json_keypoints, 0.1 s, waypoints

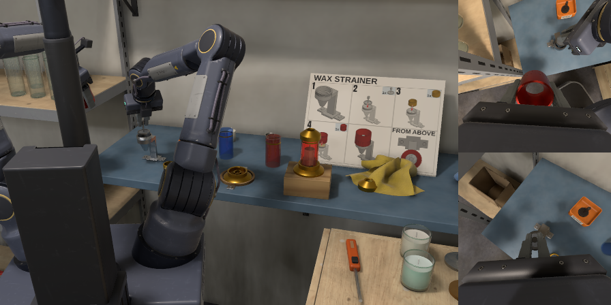R 530 -28 156, 50 19 -85, 35 -94 0, 11. L 438 122 265, 41 -9 -91, -59 -78 -19, 58. Base. Camera -870 -295 681, 91 -1 -42, -2 -100 -3
{"right": {"points": [469.9, -49.9, 257.8, 524.2, -13.2, 156.1, 534.8, -41.9, 156.0]}, "left": {"points": [388.5, 132.7, 374.1, 415.1, 91.7, 257.7, 461.3, 153.2, 273.0]}, "base": [0.0, 0.0, 0.000]}

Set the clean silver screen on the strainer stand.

{"right": {"points": [469.6, -49.9, 255.1, 525.4, -18.0, 153.3, 532.6, -37.0, 153.2]}, "left": {"points": [388.7, 131.7, 374.6, 418.2, 95.0, 259.0, 458.3, 148.8, 272.4]}, "base": [0.0, -0.3, 0.000]}
